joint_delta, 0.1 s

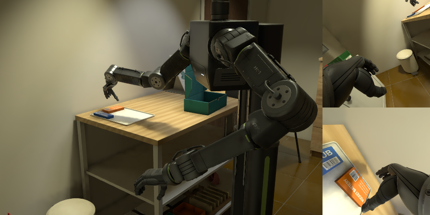R joints 28 37 22 54 -13 -66 13, 447 -700 880, -34 -26 -91, 61 -79 0, 80, tips 13 -7 104, 18 86 105, 3 85 105, -10 86 102, -24 85 87. L joints -26 73 -25 114 -50 2 107, 341 267 816, 16 -28 -95, -81 51 -29, 44, tips 13 -11 105, 18 -68 105, 3 -68 106, -10 -68 102, -23 -69 92. Torso joints 782. Base. Camera 436 1153 1339, -14 -95 -27, -99 15 -1

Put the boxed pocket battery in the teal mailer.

R499496497481494520511492t499505500i500495500m500495500r500496500l500500501 L501501499500500499500501t500500500i500500500m500500500r500500500l500500500 B500500500
